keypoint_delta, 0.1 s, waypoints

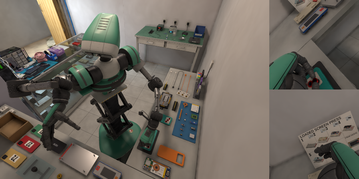R -284 485 258, 58 55 -60, -78 17 -60, 96, tips 15 -12 123, 21 106 124, 4 106 125, -13 107 122, -28 104 102. L 50 875 419, -1 100 0, 56 0 83, 3, tips 18 -32 107, 18 -58 109, 7 -44 64, -10 -43 57, -22 -41 53. Base. Camera 893, -1 68 74, 100 2 0

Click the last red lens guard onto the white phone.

R500499501499501499499501499 L499507500498501497504501504t500498498i501505498m500500500r500500499l500500500 B500500500
